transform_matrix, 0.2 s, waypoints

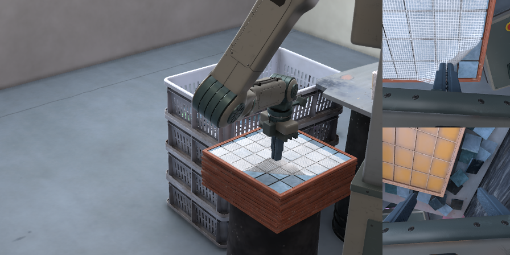R 684 -464 176, 0 0 -100, 0 -100 0, 110. L 287 389 48, 0 0 -100, -48 -88 0, 2. Camera -1215 -130 947, 79 41 -46, 47 -88 0
right matrix: 1.000 0.000 -0.002 0.684 0.000 -1.000 0.000 -0.464 -0.002 0.000 -1.000 0.176; gripper: 0.110
left matrix: 0.878 -0.478 -0.002 0.287 -0.478 -0.878 0.002 0.389 -0.003 -0.001 -1.000 0.048; gripper: 0.002

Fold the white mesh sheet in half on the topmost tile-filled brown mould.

right matrix: 1.000 0.000 -0.001 0.685 0.000 -1.000 -0.001 -0.464 -0.001 0.001 -1.000 0.176
left matrix: 0.948 -0.318 -0.004 0.320 -0.318 -0.948 0.002 0.430 -0.004 -0.001 -1.000 0.057; gripper: 0.003
